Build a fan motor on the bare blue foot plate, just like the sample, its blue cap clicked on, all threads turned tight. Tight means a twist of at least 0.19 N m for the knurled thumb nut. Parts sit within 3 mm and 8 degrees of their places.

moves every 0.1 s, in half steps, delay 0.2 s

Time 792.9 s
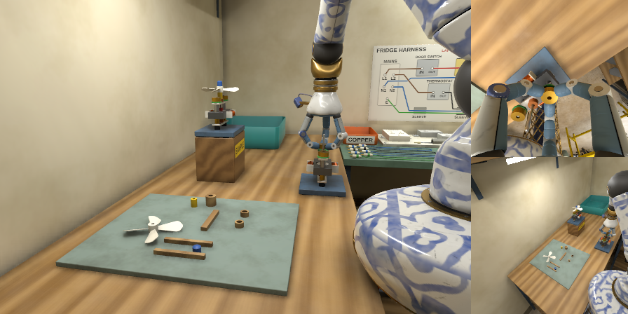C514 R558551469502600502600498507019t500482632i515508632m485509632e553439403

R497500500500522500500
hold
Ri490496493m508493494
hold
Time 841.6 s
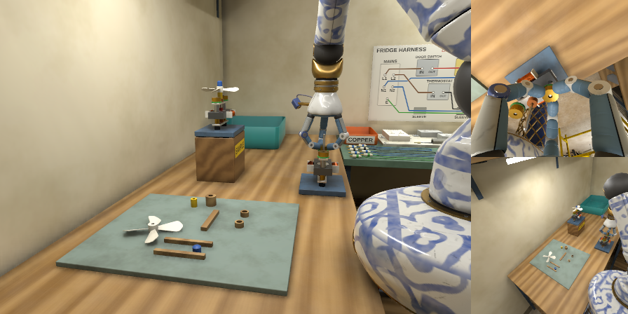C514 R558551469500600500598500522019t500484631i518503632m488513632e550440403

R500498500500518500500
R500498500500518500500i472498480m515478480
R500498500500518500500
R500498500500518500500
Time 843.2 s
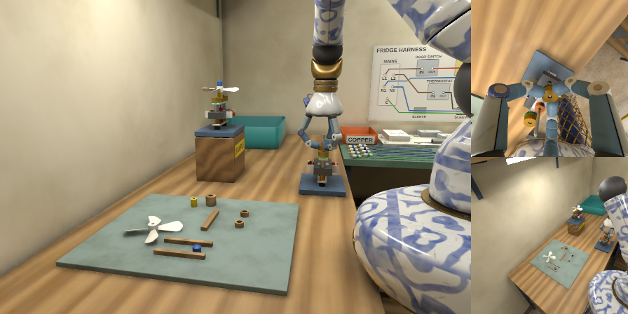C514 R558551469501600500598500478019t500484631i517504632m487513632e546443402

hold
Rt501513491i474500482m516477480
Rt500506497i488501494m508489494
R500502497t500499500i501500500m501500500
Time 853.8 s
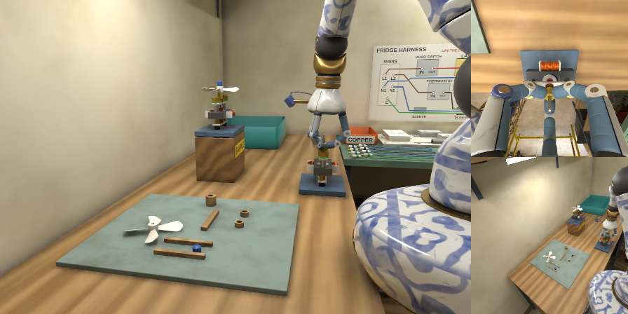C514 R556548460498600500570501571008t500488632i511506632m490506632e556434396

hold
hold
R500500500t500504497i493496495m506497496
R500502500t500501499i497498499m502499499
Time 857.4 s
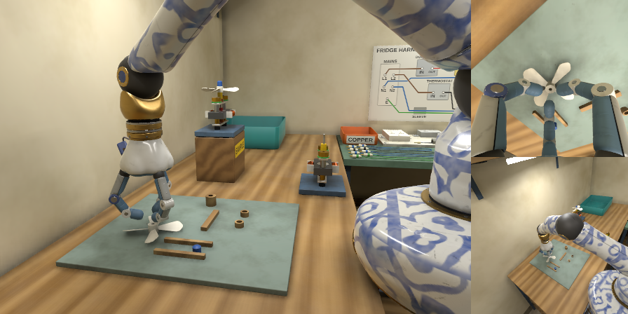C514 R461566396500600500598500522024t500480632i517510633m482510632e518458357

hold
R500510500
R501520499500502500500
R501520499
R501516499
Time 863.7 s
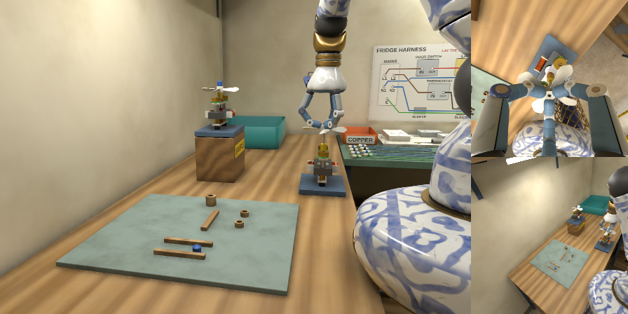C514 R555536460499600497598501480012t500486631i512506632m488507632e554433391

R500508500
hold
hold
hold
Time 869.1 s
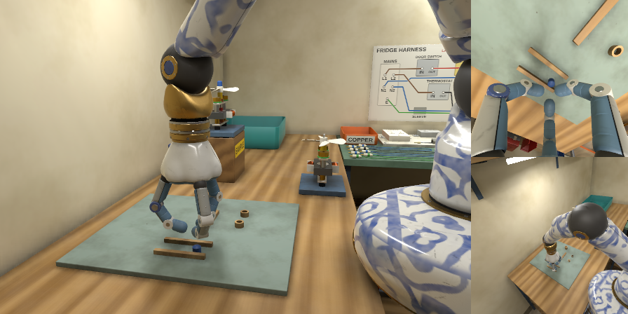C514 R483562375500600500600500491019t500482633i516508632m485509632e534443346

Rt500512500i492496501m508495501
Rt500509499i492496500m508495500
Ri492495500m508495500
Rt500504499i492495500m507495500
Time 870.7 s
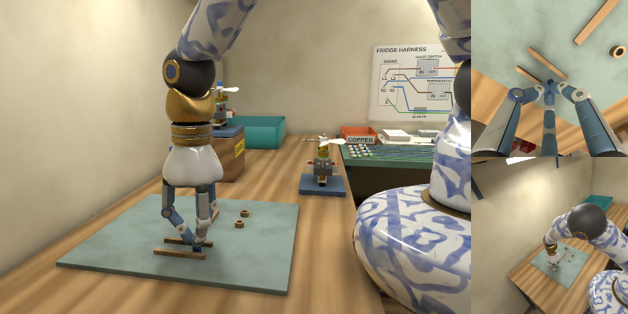C514 R484564375500600500600500492002t500491647i507504647m492504647e534443346

R506506500
R511502500
R518502502t500502499i499500499
R522502504t500503498m502499499
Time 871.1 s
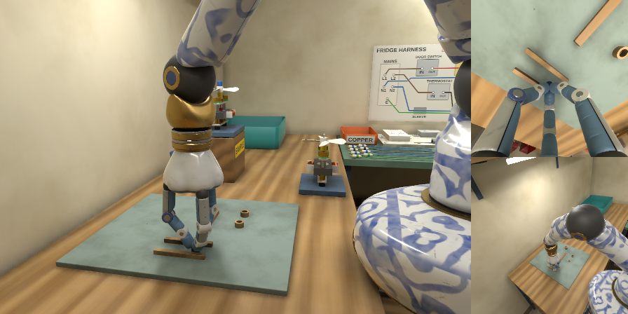C514 R484566375500600500600500491001t500491647i507504647m493504647e533444346

R525502504t500504498
R525502504t500504498i498499499m503499499
R521502502
R515502502
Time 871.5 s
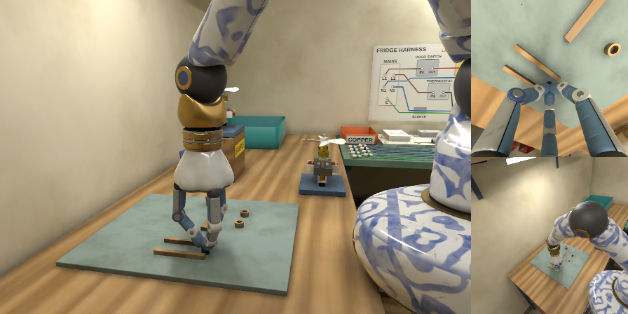C514 R489566376500600500600500491001t500492647i507504646m493504647e535442347

R507498502
R503492500
R500484500t500500501i499500500m500499500
R501478501t500499500
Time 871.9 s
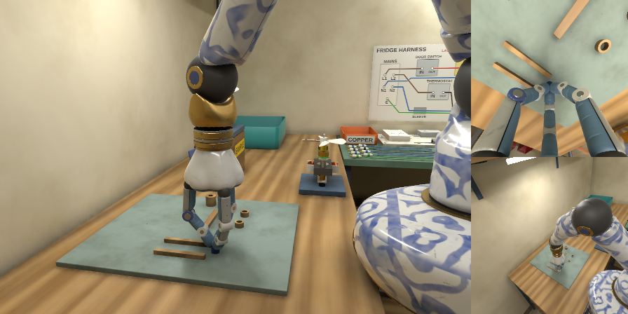C514 R492566376500600500600500492001t500492646i507504647m493504647e536441347

R501484501
hold
Rt500501500
hold
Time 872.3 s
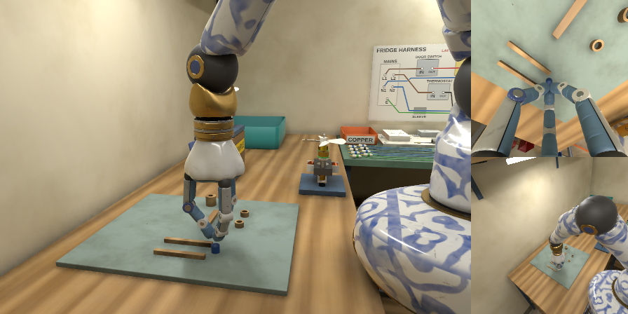C514 R492562377500600500600500491001t500491647i507505647m492504647e539439347

R500500500t500489501i504502494m496503494
R497508500t500475495i508504486m492505486
R496516498t500478489m492505487
R496518498t500487486i507504492
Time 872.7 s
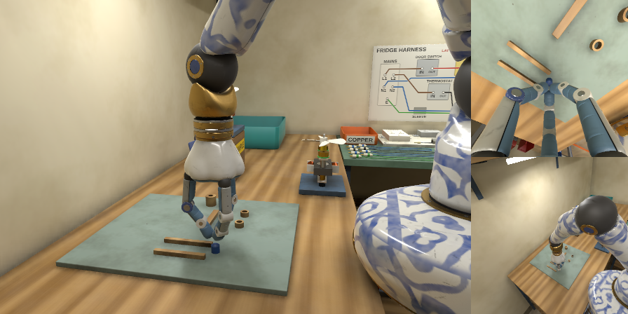C514 R492562376500600500600500491006t500486647i508505643m492504644e539439347

R497514500t500498490
R499508501t500504495
Rt500505498
Rt500507499
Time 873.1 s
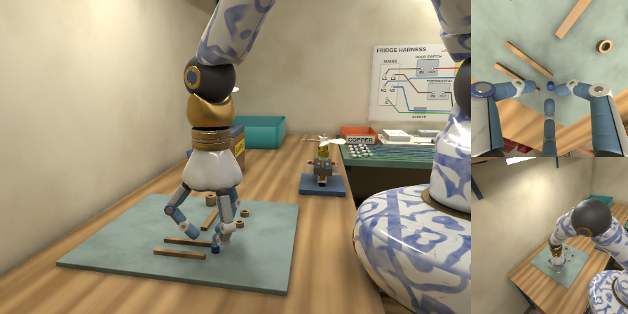C514 R491566376500600500600500492028t500470634i515509632m485509633e536441347

Rt500506500
Rt500507500
Rt500506500
Rt500502499i496498498m504498497
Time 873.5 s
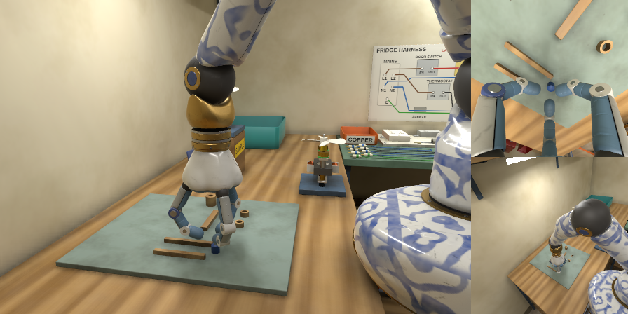C514 R491566376500600500600500491023t500477632i516509632m484509633e536441347

Rt500501500i499500500m500500499
R500502500t500501500i500500501
R501512499t500501501i502501501m498501501
R504522499
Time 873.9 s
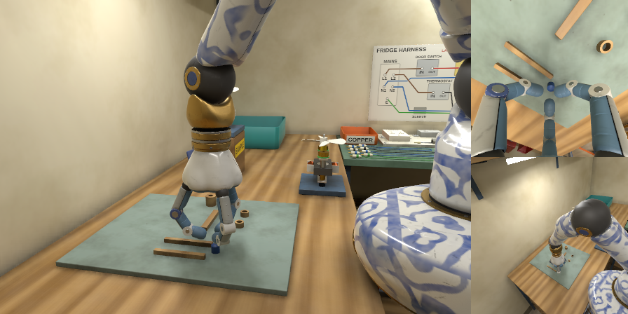C514 R491566376500600500600500491018t500481632i514508632m486508631e536441347

R503524500
R501520501
R500512500
hold
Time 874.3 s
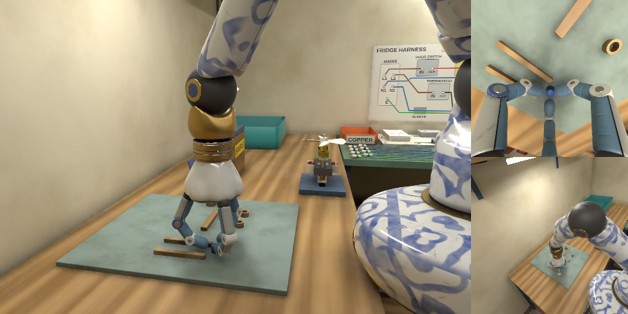C514 R492571376500600500600500491020t500482633i516509633m484509632e533443347

hold
Rt500503500i498498500m502499501
Rt500505500i496497500m504498501
Rt500505500m504498500
Rt500505500i495498500m505497500
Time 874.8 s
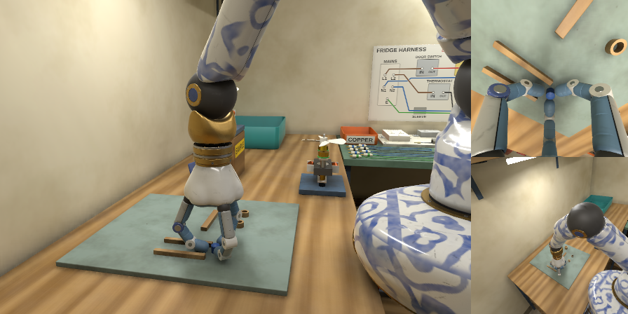C514 R492571376500600500600500491019t500482633i515509633m485509632e532444348

Rt500504500i495498500m505497500
Rt500502498i496498497m504498497
Rt500506494i490494491m510494491
Rt500511490i484491485m516491484
Rt500512491i484491486m516491485
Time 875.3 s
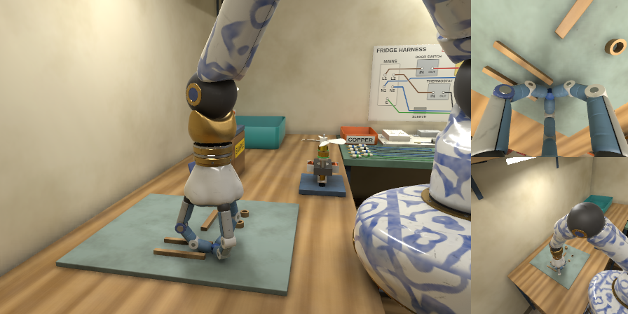C514 R492571376500600500600500491010t500488633i512507634m488507634e533444348

Rt500511492m516491487
hold
hold
R504482504
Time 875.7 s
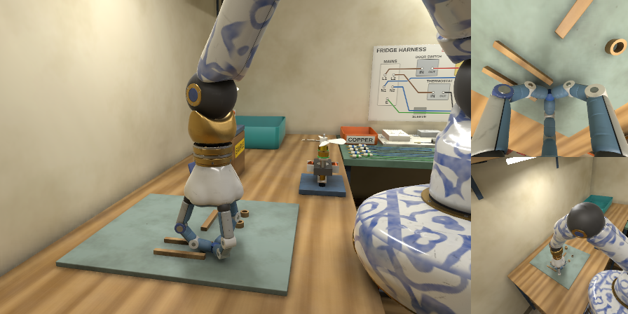C514 R492571376500600500600500491008t500488631i511506632m489506632e532444348

R509462513
R527442535
R546432561
R563438583
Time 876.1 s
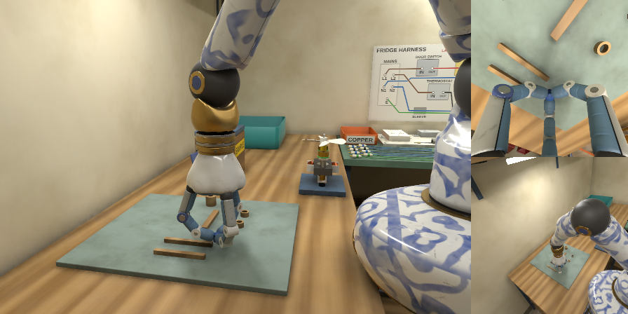C514 R493567377500600500600500492008t500488631i511506632m489506632e535441348

R575448599
R579454606501498499500
R581458605
R581458605
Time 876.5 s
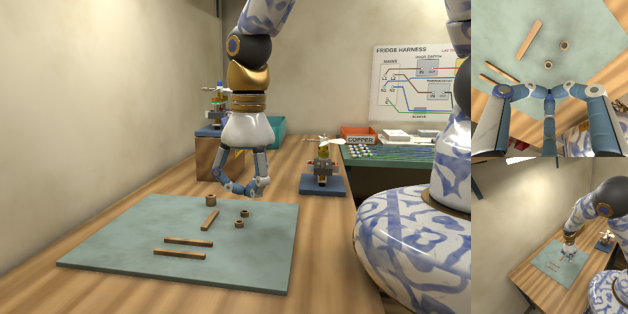C514 R507553397499600500600501492008t500488631i511506632m489506632e547432357

R581458608
R582458609
R582458607
R581458605503498497500
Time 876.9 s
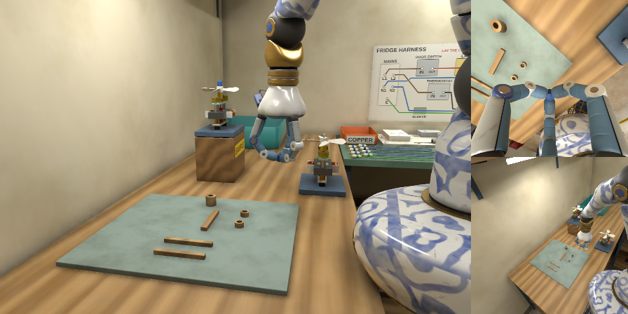C514 R525544420499600499600501492008t500488631i511506632m489506632e557427367

R579458606
R578460605
R574466598
R561486580
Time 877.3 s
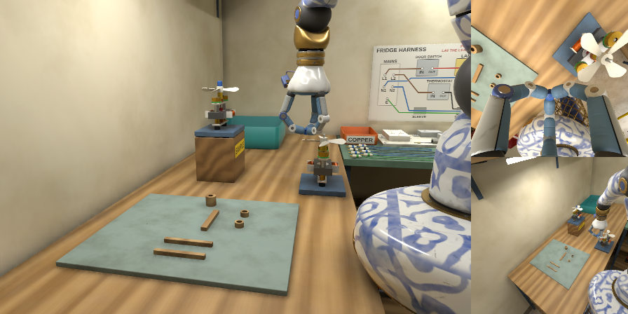C514 R542534442499600500600501493008t500488631i511506632m489506632e561426376

R546506561
R528518539501498499500
R515520519
R505512506
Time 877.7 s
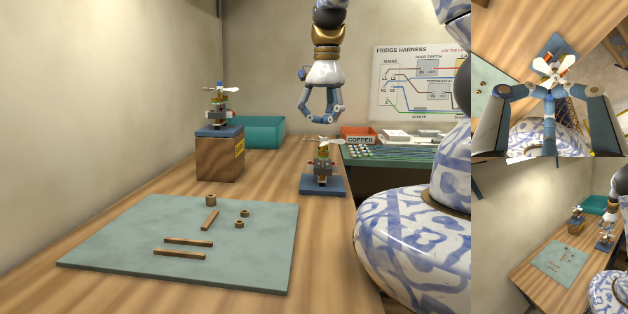C514 R554533458500600500600500493008t500488631i511506632m489506632e557430386

hold
hold
hold
hold
hold
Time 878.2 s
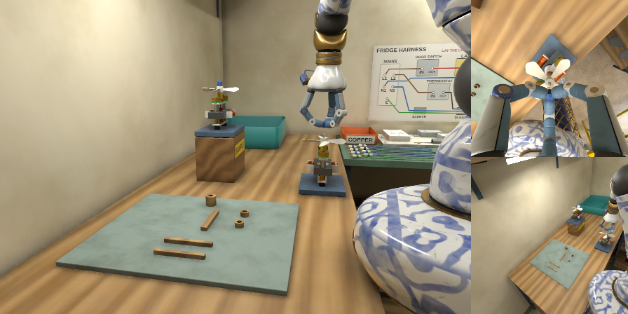C514 R556535460500600500600500494008t500488631i511506632m489506632e556431389

hold
R500502503
R498506504
R498508504
R500510503
R500510500
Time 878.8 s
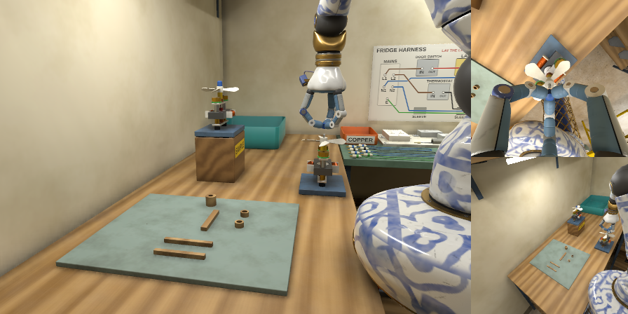C514 R555536460500600500600500494008t500488631i511506632m489506632e555431390

R500510500
R500510500
R500512500
R500512500
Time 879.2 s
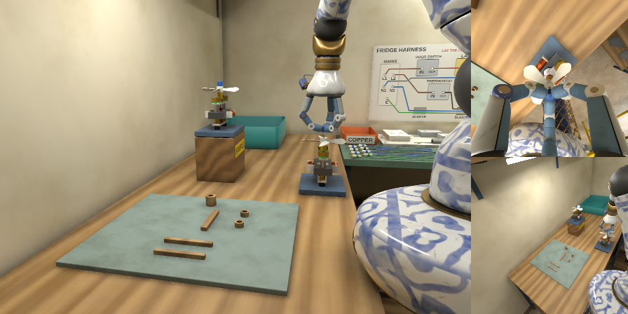C514 R555538460500600500600500494008t500488631i511506632m489506632e554432391

R500510500
hold
hold
hold
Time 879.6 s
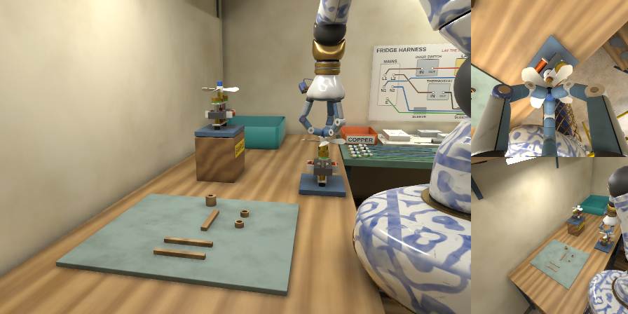C514 R555540460500600500600500494008t500488631i511506632m489506632e553433392

R500502500
R500508500
R500512500
R500514500
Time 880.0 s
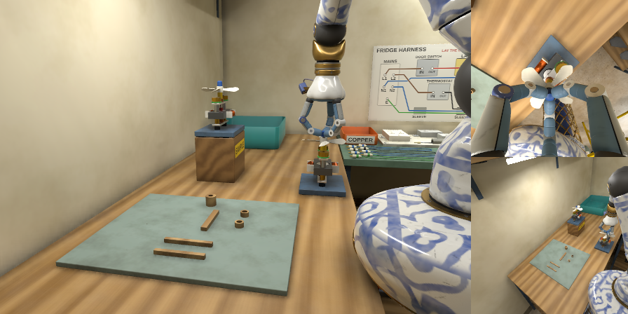C514 R555541460500600500600500494008t500488631i511506632m489506632e553433392

R499516501
R499500501
hold
hold
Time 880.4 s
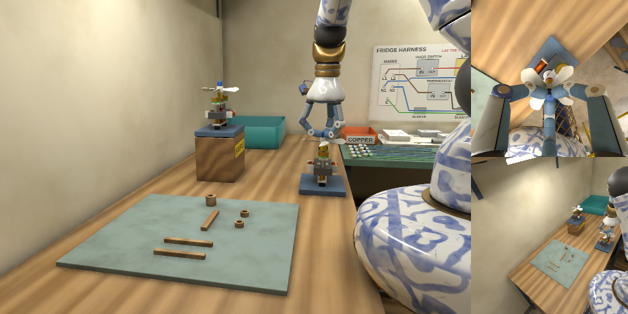C514 R555542460500600500600500494009t500488631i511506631m489506631e553434393

hold
hold
hold
R500496500
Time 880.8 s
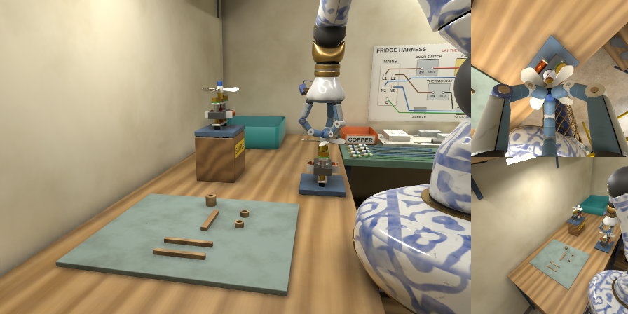C514 R555541461500600500600500494008t500488631i511505631m489506631e553434392

R500494500
hold
hold
hold
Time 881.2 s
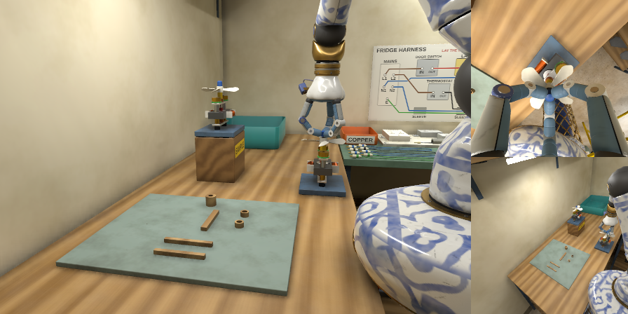C514 R555541461500600500600500494008t500488631i511505631m489506631e553433392

hold
hold
hold
R501502499
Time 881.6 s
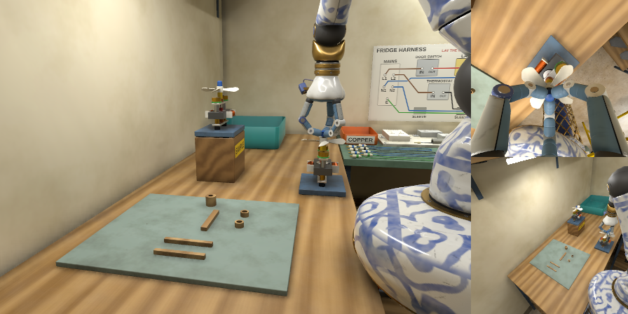C514 R555541461500600500600500494008t500488631i511505631m489506631e553433392

R501506499
R500504500
hold
hold
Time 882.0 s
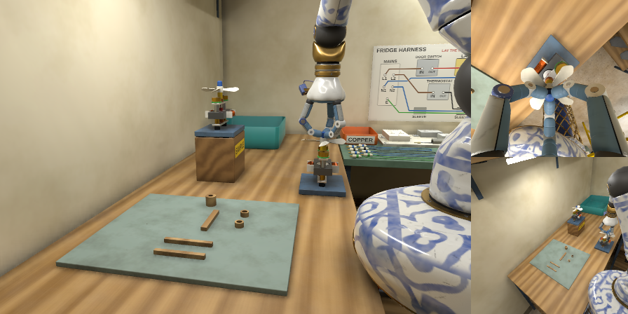C514 R556541460500600500600500494008t500488631i511505631m489506631e553433392

hold
hold
Rt500508495i488494492m512493491
Rt500502499i496498498m504498498
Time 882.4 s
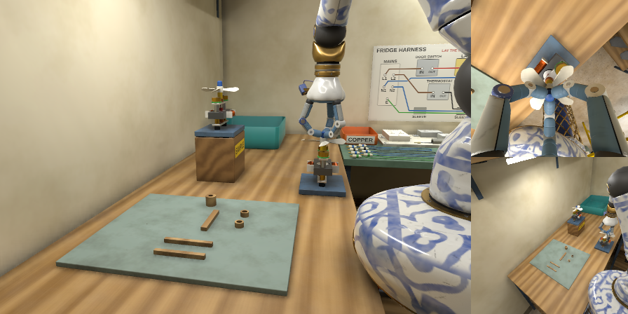C514 R555541461500600500600500494008t500488631i511505631m489506631e553434392

Rt500499500i501500500m499500500
Rt500498500i501501500m499501500
Rt500498500i502501500m498501500
Rt500498500i502501500m498501500
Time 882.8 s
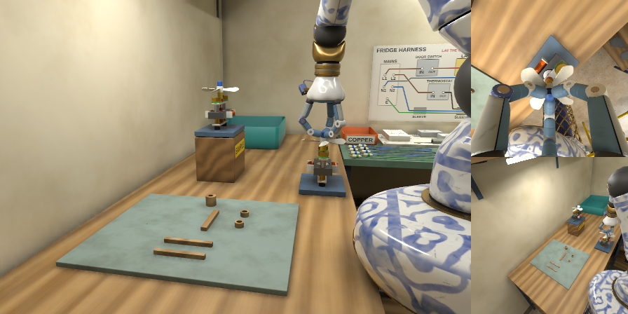C514 R555541460500600500600500494011t500487631i512506632m488507632e553433392

Rt500493500i506504500m494503500
Rt500491501i507505501m492504501
hold
hold
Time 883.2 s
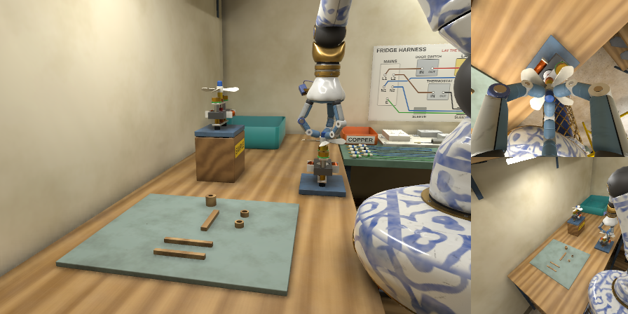C514 R555542461500600500600500494020t500482631i516508631m485509632e553434393

hold
Ri501501500
R500496500
R500484500
R500466497
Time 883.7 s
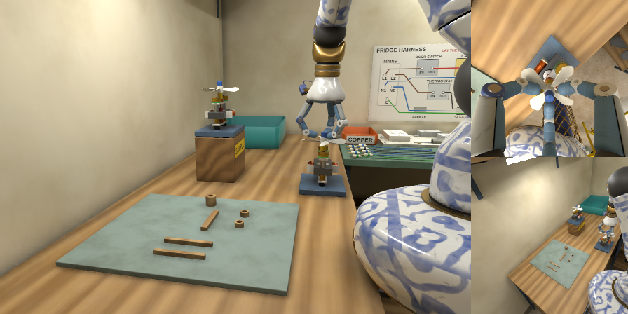C514 R555542461500600500600500494031t500476632i520511632m479512633e553434393

R503440494
R505422493
R506424489
R508440485
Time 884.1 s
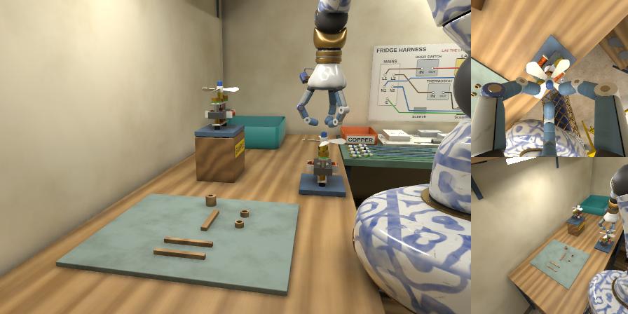C514 R556532460500600501600500494032t500476632i521512632m479512633e556431389

R505460487
R505476493
R502488496
hold
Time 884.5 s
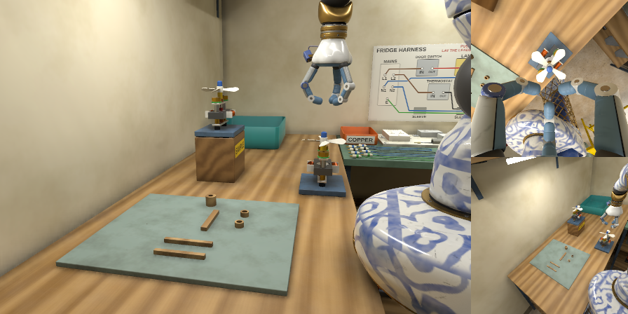C514 R557520457499600501600501494032t500476632i521512632m479512633e564426382

hold
hold
hold
hold
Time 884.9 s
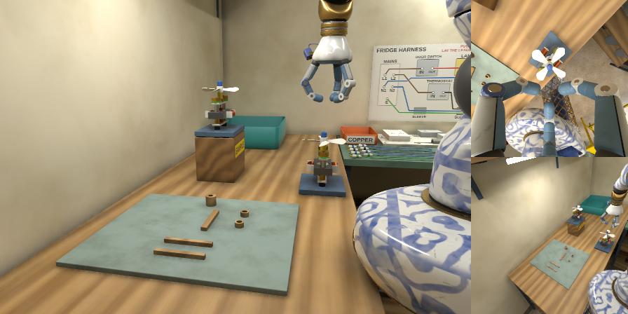C514 R557519457500600500600500494032t500476632i521512632m479512633e565426381

hold
hold
hold
hold
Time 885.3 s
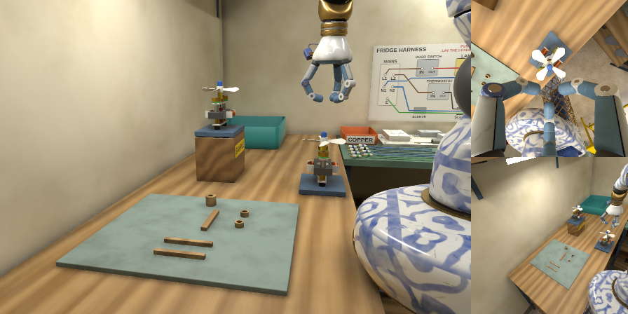C514 R557519457500600500600500494032t500476632i521512632m479512633e565426381

hold
hold
hold
hold
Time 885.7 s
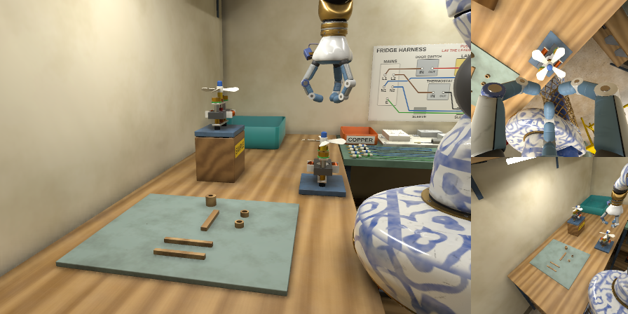C514 R557519457500600500600500494032t500476632i521512632m479512633e565426381

done
